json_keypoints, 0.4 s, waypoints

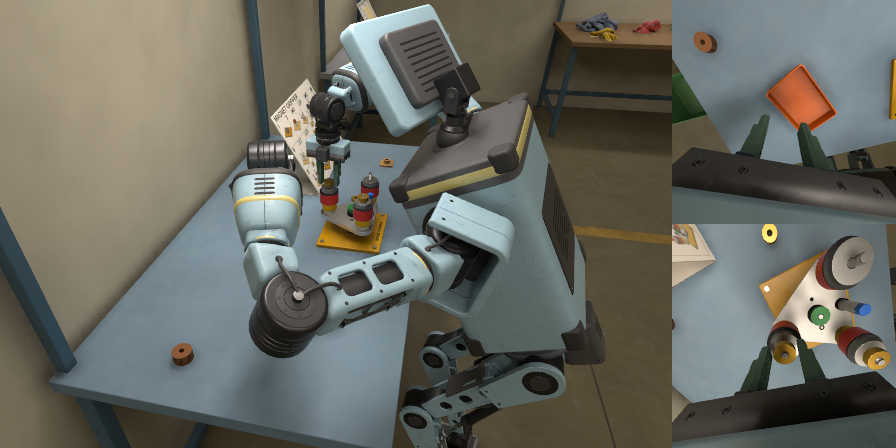R 463 -90 164, 0 0 -100, -100 0 0, 36. L 401 300 205, 1 0 -100, -33 -94 -1, 40. Base. Camera -20 932 774, 34 -76 -56, -91 -41 -1
{"right": {"points": [463.3, -90.7, 283.7, 491.0, -90.4, 163.6, 435.2, -90.3, 163.7]}, "left": {"points": [400.1, 299.4, 324.6, 391.1, 271.3, 204.5, 410.9, 328.2, 204.8]}, "base": [0.0, 0.0, 0.000]}

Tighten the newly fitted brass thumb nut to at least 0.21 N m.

{"right": {"points": [462.9, -89.6, 283.4, 489.2, -81.1, 163.3, 436.0, -97.6, 163.4]}, "left": {"points": [400.2, 299.5, 325.0, 391.2, 271.4, 204.8, 411.0, 328.3, 205.1]}, "base": [0.1, -0.2, 0.000]}
